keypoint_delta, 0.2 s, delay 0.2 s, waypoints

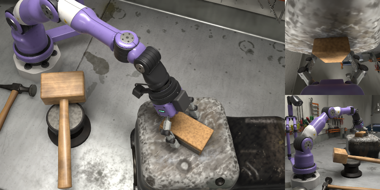R 128 647 330, 47 82 -32, 56 0 83, 82. Camera 1732, 3 83 55, 100 -4 0

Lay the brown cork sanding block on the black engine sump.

R500490500503500504497500496
